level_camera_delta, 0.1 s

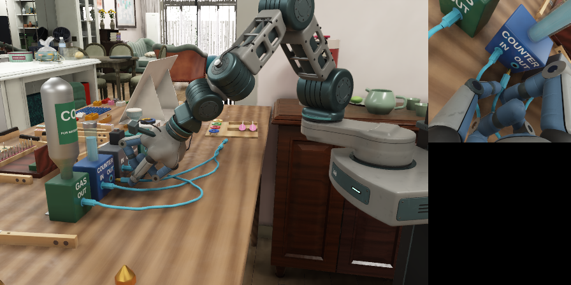R -184 342 823, -63 76 17, 25 -1 97, 3, tips 0 -10 158, 21 0 125, 0 12 159, 23 0 99. Base. Camera 380, 0 29 96, 100 0 0

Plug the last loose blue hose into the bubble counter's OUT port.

R500500500500500500497t500506497i500500500m500486493r500500499 B500500500
